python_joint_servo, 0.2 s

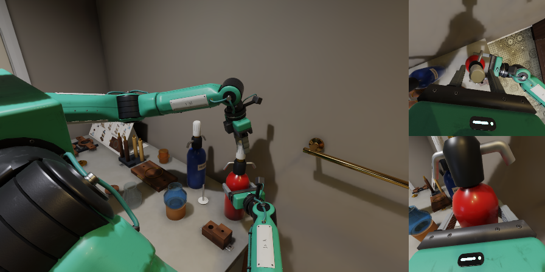R joints 27 35 -40 85 -60 29 -80, 681 -131 143, 54 83 -16, 84 -54 0, 89. L joints 77 -2 -68 69 -120 92 32, 681 -136 320, 25 -15 -96, -53 -85 0, 53. Torso joints 668. Base. Camera 58 -484 700, 68 58 -44, 66 -75 3
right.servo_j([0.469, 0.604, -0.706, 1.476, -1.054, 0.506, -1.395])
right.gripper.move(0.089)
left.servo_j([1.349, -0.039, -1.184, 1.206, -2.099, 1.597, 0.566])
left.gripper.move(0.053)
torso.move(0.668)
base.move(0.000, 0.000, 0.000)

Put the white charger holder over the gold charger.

right.servo_j([0.470, 0.606, -0.707, 1.478, -1.054, 0.505, -1.392])
right.gripper.move(0.072)
left.servo_j([1.349, -0.039, -1.184, 1.206, -2.099, 1.598, 0.567])
left.gripper.move(0.056)
